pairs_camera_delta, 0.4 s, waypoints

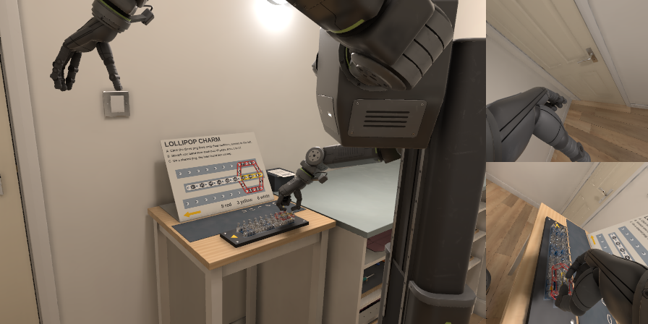R 153 166 1116, -1 97 23, -100 1 -10, 6, tips 15 26 90, 15 52 92, 5 36 62, -8 34 55, -18 33 50. L -282 -144 619, -1 97 23, 100 3 -7, 81, tips 13 10 103, 18 -89 104, 3 -89 105, -11 -90 102, -24 -88 86. Base. Camera 466, 1 -97 -23

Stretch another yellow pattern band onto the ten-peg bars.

R: position x=-1 y=-16 z=+0 rotation rx=+0.1 ry=-8.1 rz=-1.6 grip=-1 thumb thumb_x=+0 thumb_y=-1 thumb_z=+0 index index_x=+0 index_y=+0 index_z=+0 middle middle_x=+0 middle_y=+0 middle_z=-1 ring ring_x=+0 ring_y=+0 ring_z=-1 little little_x=+0 little_y=+0 little_z=-1 | L: position x=+1 y=+0 z=+0 rotation rx=-0.1 ry=+0.0 rz=+0.0 | base forward=+0 left=+0 turn_left=+0.0
